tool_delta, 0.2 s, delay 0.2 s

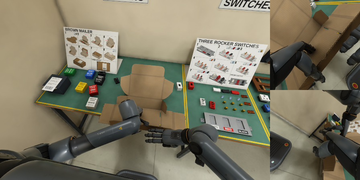R 155 657 166, -1 100 0, -95 -1 30, 75, tips 21 57 116, 33 143 96, 6 153 102, -22 144 97. L 0 663 297, -15 97 -20, -39 -25 -89, 96, tips 17 10 123, 29 -105 124, 6 -105 124, -18 -104 121. Base. Head 10 52. Camera 1514, 0 79 62, 100 0 0

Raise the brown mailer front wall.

R496424496511500493500t500500500i500500500r500501499 L500501509496500501486t500496501i500502501m500501502r500500500 B500500500
